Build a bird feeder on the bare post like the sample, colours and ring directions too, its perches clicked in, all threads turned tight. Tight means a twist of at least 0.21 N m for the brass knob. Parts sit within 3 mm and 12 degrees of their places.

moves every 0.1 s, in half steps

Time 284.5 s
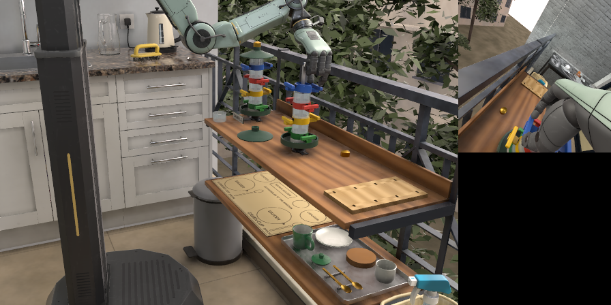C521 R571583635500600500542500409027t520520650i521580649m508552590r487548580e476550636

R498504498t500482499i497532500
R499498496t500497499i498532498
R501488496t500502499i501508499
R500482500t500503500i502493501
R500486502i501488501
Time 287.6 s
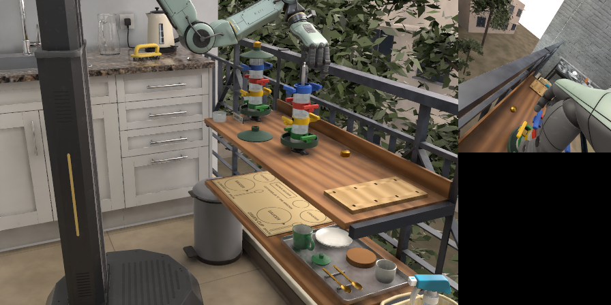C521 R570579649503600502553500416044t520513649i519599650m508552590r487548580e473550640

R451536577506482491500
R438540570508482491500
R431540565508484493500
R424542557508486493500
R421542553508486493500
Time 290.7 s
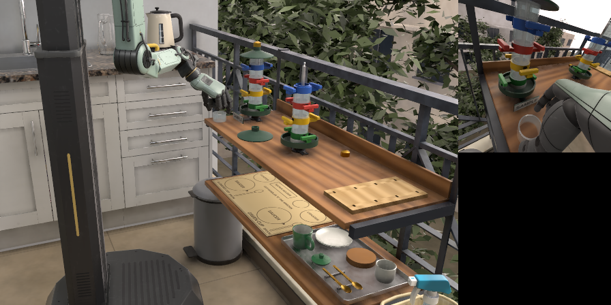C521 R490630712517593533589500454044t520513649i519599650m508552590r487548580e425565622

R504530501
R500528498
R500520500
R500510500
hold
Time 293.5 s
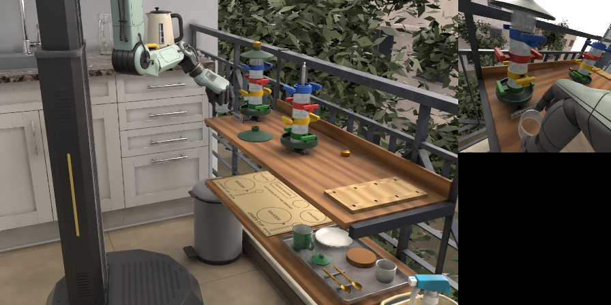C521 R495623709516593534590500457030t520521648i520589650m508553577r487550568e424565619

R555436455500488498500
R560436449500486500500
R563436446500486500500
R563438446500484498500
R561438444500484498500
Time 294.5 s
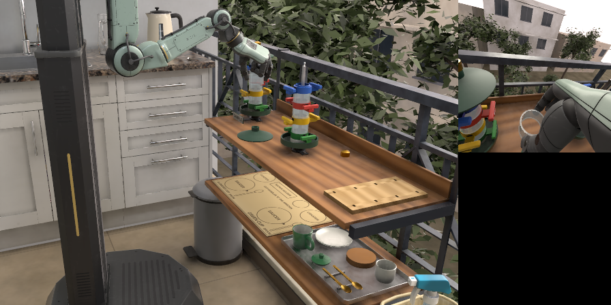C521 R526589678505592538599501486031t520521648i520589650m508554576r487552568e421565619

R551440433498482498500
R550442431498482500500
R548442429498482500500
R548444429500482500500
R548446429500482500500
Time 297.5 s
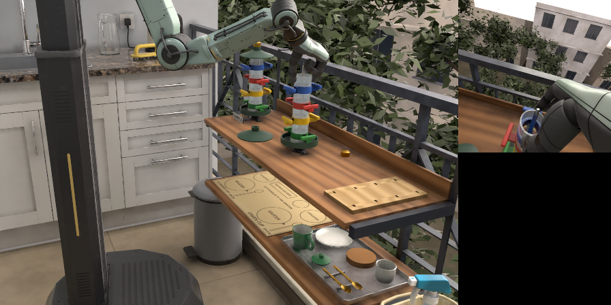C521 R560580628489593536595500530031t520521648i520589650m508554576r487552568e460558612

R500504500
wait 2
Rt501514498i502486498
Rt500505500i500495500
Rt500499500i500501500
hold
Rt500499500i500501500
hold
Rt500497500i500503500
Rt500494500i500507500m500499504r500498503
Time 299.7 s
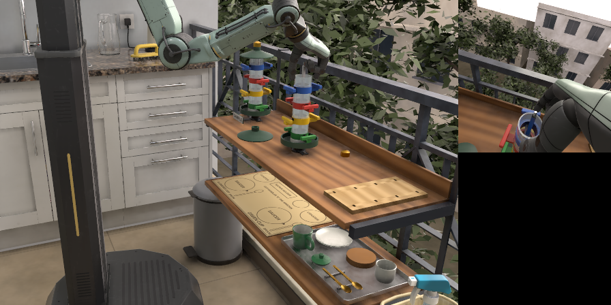C521 R561576628489594533595500532043t520514649i519599650m508552589r487549580e462557612

R495458525489490496500t500499500
R489466543487490495500
R480482555487488495500
R472504562487488495500
R466524562487488495500
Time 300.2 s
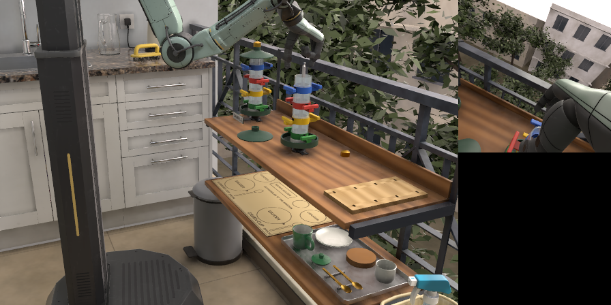C521 R557570639491597520591500541044t520513649i519599650m508552589r487549580e462558617

R457548558489488494500
R452568553489488494500
R450582542489488494500
R452588535491490494500
R453590529493490496500
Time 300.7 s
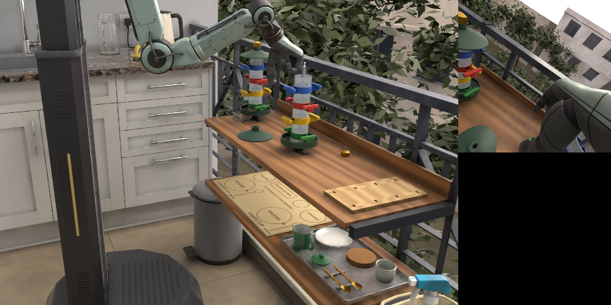C521 R544589652495599509586500551044t520513649i519599650m508552589r487549580e443563622

R456592523493490496500
R457592521495490495500
R457590519495492495500
R461578518495492495500
R468566516495494495500
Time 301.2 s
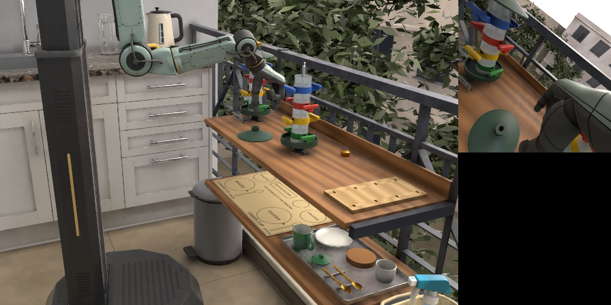C521 R532613658498600502581500559044t520513649i519599650m508552589r487549580e427565621

R477548511497496497500
R486532507498496498500
R493516503
R498506502500500500500
hold
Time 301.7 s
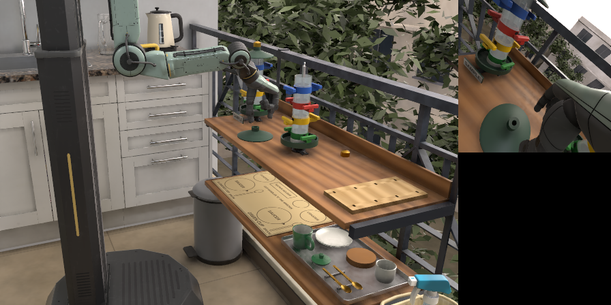C521 R529621659500600500579500561044t520513649i519599650m508552589r487549580e423565620

R500498500
R500500500t500502500i500499500
R494508507t500506500i500496500
R488518518t500509500i500492500
R483526523t500511500i500490500
R481530522t500501500i500499500
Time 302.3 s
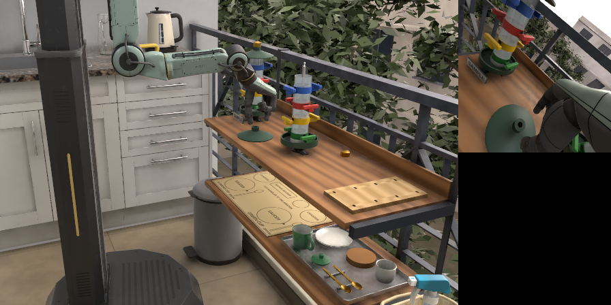C521 R527625663500600500579500561032t520522649i519592650m508552589r487549580e422565620

R486530517t500505499i501494499m500500499r500500499
R494528507t500499500i500497500m500500501r500500501
R498524502t500503500i500495500r500500501
R500518500t500502500i500497500m500500501r500499500
R500510500t500511498i501489498m500500497r500500497
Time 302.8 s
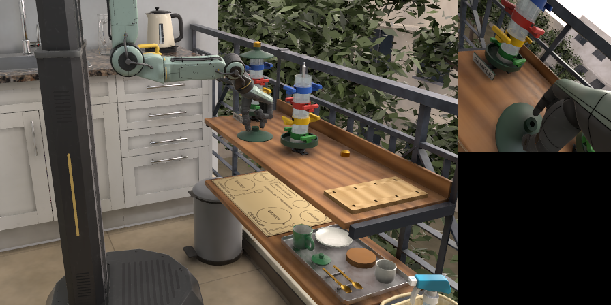C521 R525632665500600500579500561026t520525648i520587650m508552590r487548580e421565620

Rt500501500i500499500m499500500r500500499
Rr500500501
Rt500496501
Rt500500501i500499500
Rt500504500i500495500
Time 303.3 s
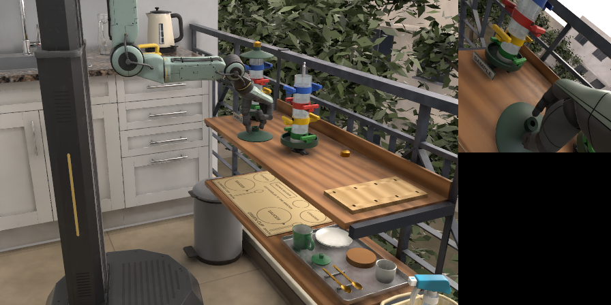C521 R525632665500600500579500561023t519527649i520584650m508552590r487548580e421565620

Rt500506500
Rt500506500i500495500
Ri501494500
Rt500504500
Rt500504500i501494500
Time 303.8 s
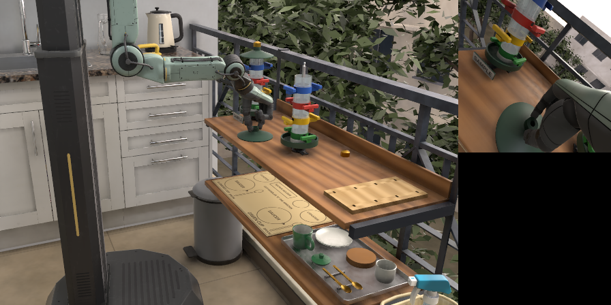C521 R525632665500600500579500561012t520534649i521577651m507552589r487548580e421565620

Rt500501500i500499500
Rt500506498i500493498m500500499r500500499
Rt501513496i502486495m501500496r500500496
Rt502519494i503481493
Ri503482494m500500496r500500496
Rm500500496r500500497
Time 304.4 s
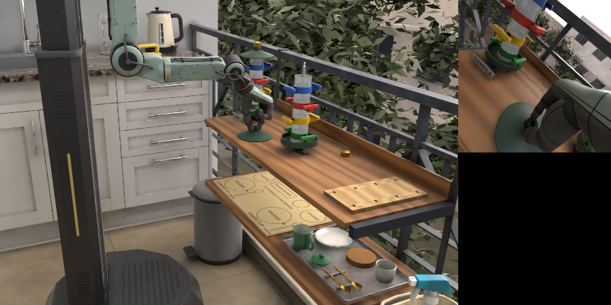C521 R525632665500600500579500561009t520535648i521575650m508552585r487548576e421565620

Rm500500496r500500497
Rt501518495m500500496r500500497
R500498500m500500496r500501497
R500482500
R500462500m500500497r500501497
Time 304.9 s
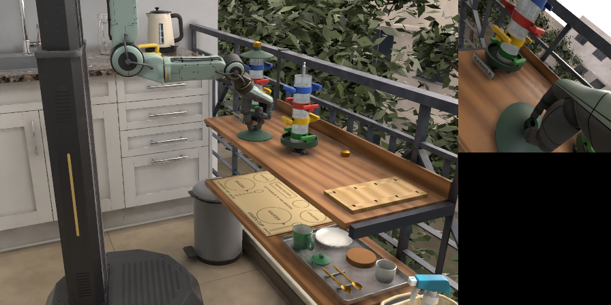C521 R525631665500600500579500561009t520535648i521575650m508553579r487549571e421565619

R505444495
R511432488500502500500m500501497r500501498
R520420482500504500500
R525412477500504502500m500501499r500502499
R525406477500504502500
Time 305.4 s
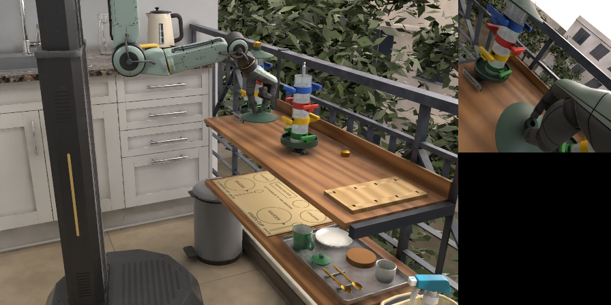C521 R528611661500600500581500559010t520535648i521575650m508554576r487551568e423565620

R525402479500506500500
R525402481
R524402483498504502500
R524402483500506502500
R524400483500506502500
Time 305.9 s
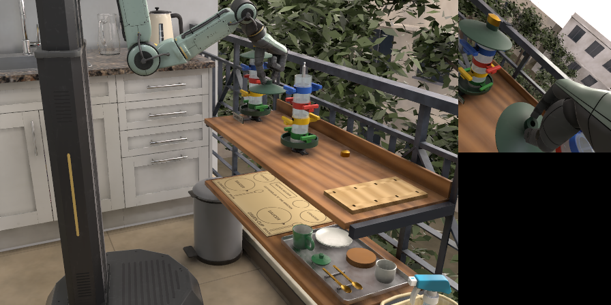C521 R534587656500600500583500555010t520535648i521575650m508554576r487552568e436564622

R525402479500504502500
R530404474500504500500
R536410467500506500500
R541416460500506502500
R547430451500506502500
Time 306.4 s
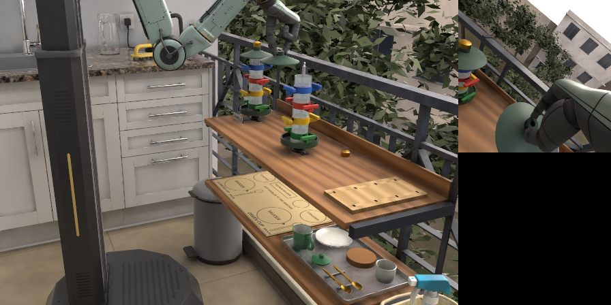C521 R543559648500600500586500551010t520535648i521575650m508554576r487552568e457560623

R553446442500506500500
R555466436498506500500
R552484438
R543502450500504500500
R530516464
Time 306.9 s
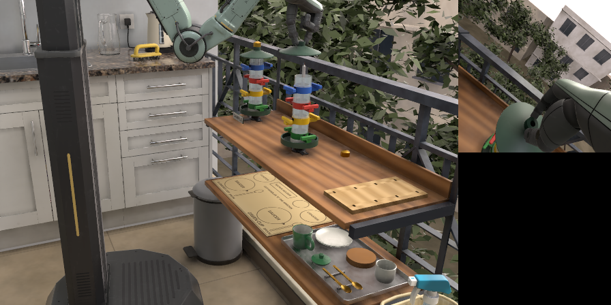C521 R558551632500600500588500547010t520535648i521575650m508554576r487552568e472553617

R514524481
R506524493
R500514498
R500504500
hold
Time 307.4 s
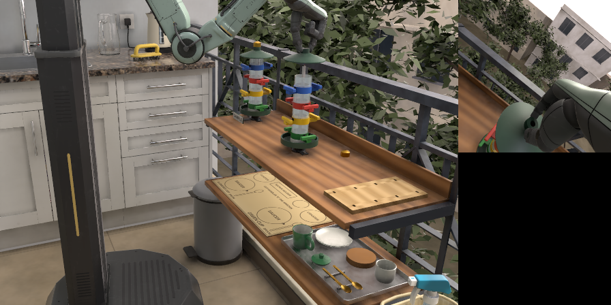C521 R560556629500600500589500546010t520535648i521575650m508554576r487552568e470554616

hold
R500502502
R502506502
R502508500
R500510500
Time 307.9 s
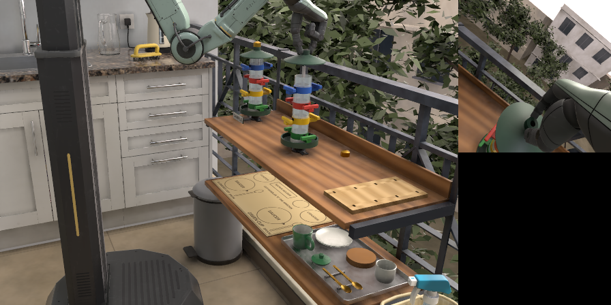C521 R560557629500600500589500546010t520535648i521575650m508554576r487552568e470554616

R500510500
R500508500
R500504500
hold
hold
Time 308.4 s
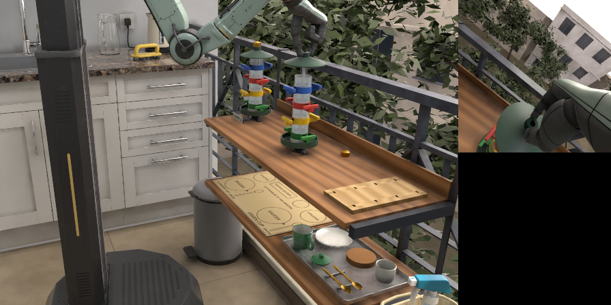C521 R560559629500600500589500546010t520535648i521575650m508554576r487552568e469555617

R498508500
R498516500t503518495r500500499
R500520500
R500522500
R500524500
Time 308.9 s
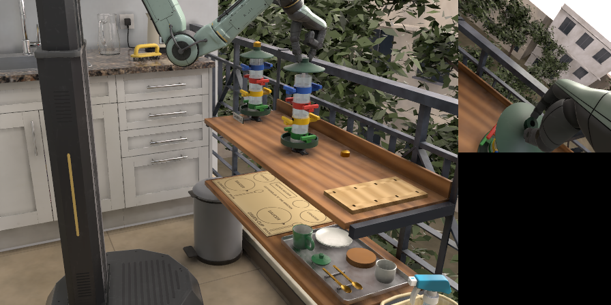C521 R560564629500600500589500546010t521535648i521575650m508554576r487552567e466556617

R500524500
R500522500
R500520500
R500512500
hold
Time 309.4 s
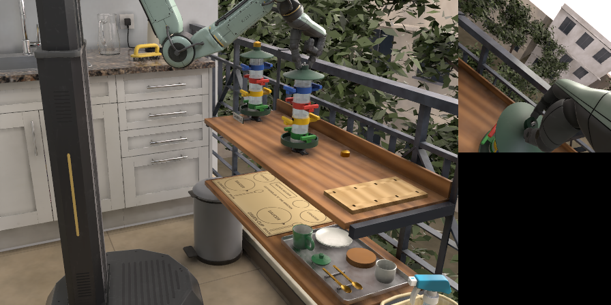C521 R560569629500600500589500546010t521535648i521575650m508554576r487552567e463557617

hold
Rt501514496i502487496
Rt500505499i500496499
Rt500499500i500501500
hold
Rt500499500
Rt500499500i500501500
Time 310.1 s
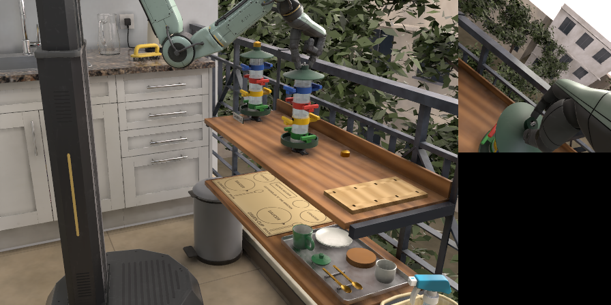C521 R560569629500600500589500546013t520533649i521577650m508554576r487552567e463557617

Rt500497500i499503500
Rt500493500i499508500m500499504r500499504
Rt500493500i499508500m500498508r500498506
Rt499496500m500498509r500499507
Rm500500507r500499507
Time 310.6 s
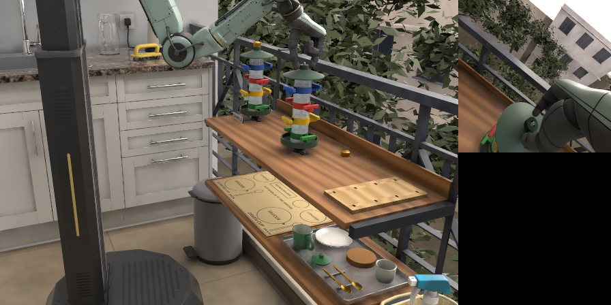C521 R560569629500600500589500546023t520526649i520586650m508551585r487550574e463557617

Rm500501505r500499506
Rm500500503
Rm499500503r500499502
hold
Rm500501501r500500501
hold
R502500498
R509496486500498500500
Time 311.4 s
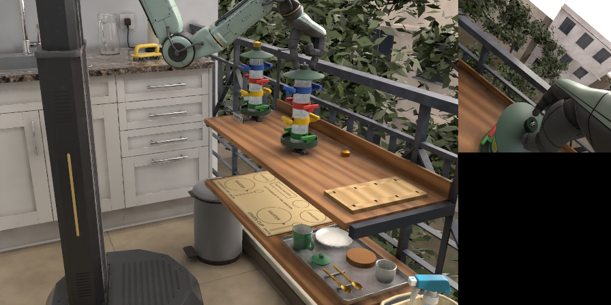C521 R560569629500600500589500546024t519526649i520586650m508552589r487549580e463557617

R518494471500496500500
R532496458500494500500
R544500448500492500500
R553506446500492500500
R554514450500492500500
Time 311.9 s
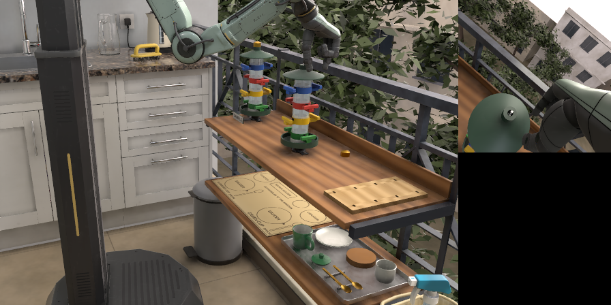C521 R570568617499600500586500552024t519526649i520586650m508553589r487549580e473552611

R547526463498494498500
R538536475498494498500
R530546486
R524548495500496498500
R516542499
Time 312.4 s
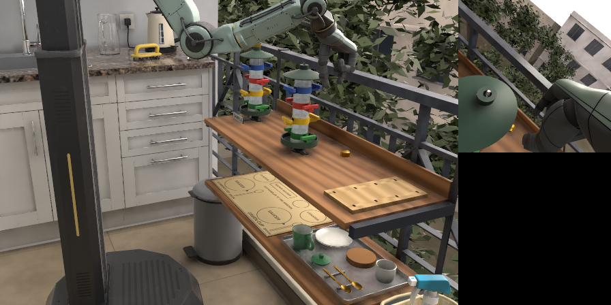C521 R580579611500600500583500556024t519526649i520586650m508553589r487549580e479548608

R512530501
R504516501498498500500
hold
hold
hold
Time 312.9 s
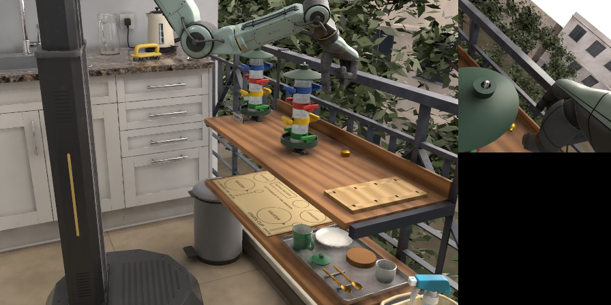C521 R582583611500600500582500557024t519526649i520586650m508553589r487549580e479548608

hold
R502498500e502508498
Re504514499
Re504518499
R500498500e507522497
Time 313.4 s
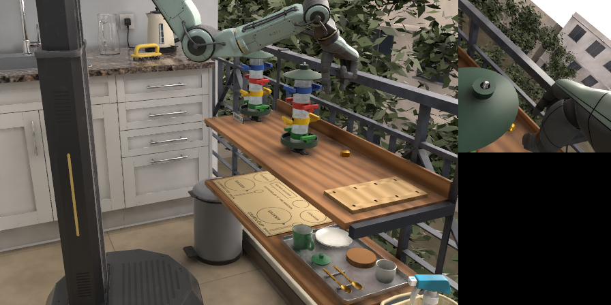C521 R582583611500600500582500557024t519526649i520586650m508553589r487549580e480551608

Re507526497
Re509528496
R500498500e511530496
Re513532497
Re513532497
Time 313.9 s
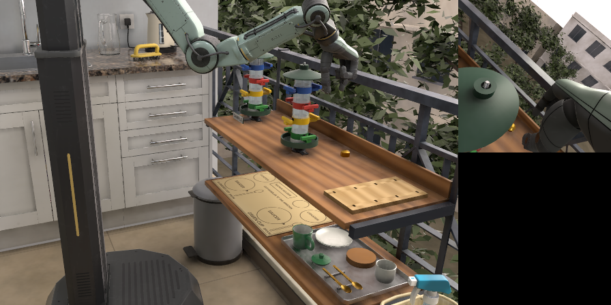C521 R582583611500600499582500557024t519526649i520586650m508553589r487549580e483559607

Re515530495
Re515530495
R500500500e513528495
Re513524497
Re511522496
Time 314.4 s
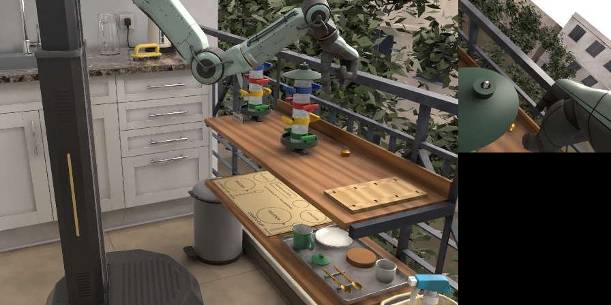C521 R582583611500600500582500557024t519526649i520586650m508553589r487549580e486567606

Re511520496
Re509516498
R500502500
Re502508498
hold
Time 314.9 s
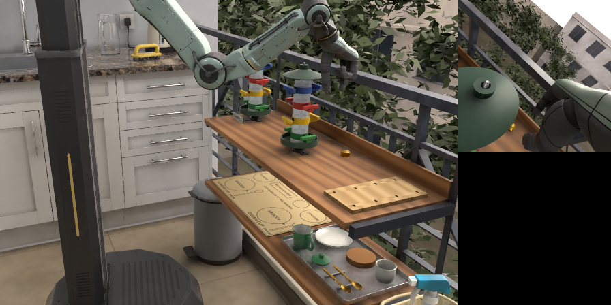C521 R582583611500600500582500557024t519526649i520586650m508553589r487549580e488571606

R500500500
hold
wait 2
Rt500496501i500506501m499500505
Rt500484502i500519502m499503524
Rt500471501i504528501m498527549
